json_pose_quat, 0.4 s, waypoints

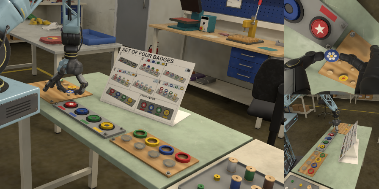R 698 216 39, 0 0 -100, -24 97 0, 42, tips 0 -33 158, 30 118 162, 0 32 160, -30 118 162. Camera -482 -787 615, 83 43 -34, 49 -87 9
{"arm": {"position": [0.698, 0.216, 0.039], "rotation": [0.002, -0.123, 0.992, 0.001], "gripper": 0.042, "thumb": [0.000, -0.033, 0.158], "index": [0.030, 0.118, 0.162], "middle": [0.000, 0.032, 0.160], "ring": [-0.030, 0.118, 0.162]}}

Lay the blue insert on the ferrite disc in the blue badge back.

{"arm": {"position": [0.643, 0.135, 0.040], "rotation": [-0.002, -0.220, 0.975, 0.004], "gripper": 0.039, "thumb": [0.000, -0.033, 0.157], "middle": [0.000, 0.031, 0.160]}}
